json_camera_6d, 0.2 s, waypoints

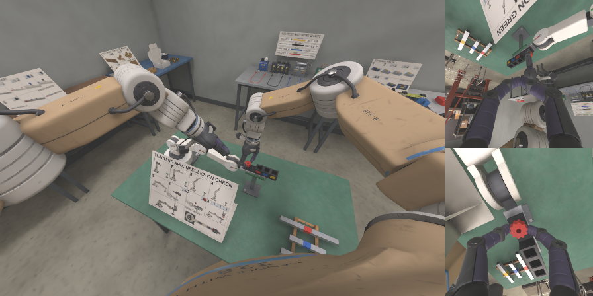R 121 72 705, 1 69 72, 78 -45 43, 25, tips 0 -21 146, 0 20 146. L 12 7 501, 55 40 73, -40 -64 66, 0, tips 0 8 146, 0 -1 145. Base. Camera 761, 0 -70 -72
{"right": {"position": [0.121, 0.072, 0.705], "rotation": [-0.621, -0.563, 0.545, 0.784, -0.453, 0.425], "gripper": 0.025, "thumb": [0.000, -0.021, 0.146], "index": [0.000, 0.020, 0.146]}, "left": {"position": [0.012, 0.007, 0.501], "rotation": [-0.729, 0.657, 0.192, -0.403, -0.638, 0.656], "gripper": 0.000, "thumb": [0.000, 0.008, 0.146], "index": [0.000, -0.001, 0.145]}, "base": [0.000, 0.000, 0.000]}

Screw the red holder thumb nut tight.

{"right": {"position": [0.121, 0.072, 0.705], "rotation": [-0.249, -0.694, 0.675, 0.968, -0.185, 0.167], "gripper": 0.008, "thumb": [0.000, 0.010, 0.130], "index": [0.000, -0.021, 0.121]}, "left": {"position": [0.012, 0.007, 0.500], "rotation": [-0.728, 0.657, 0.192, -0.403, -0.638, 0.656], "gripper": 0.000, "thumb": [0.000, -0.021, 0.127], "index": [0.000, 0.036, 0.115]}, "base": [0.000, 0.000, 0.000]}
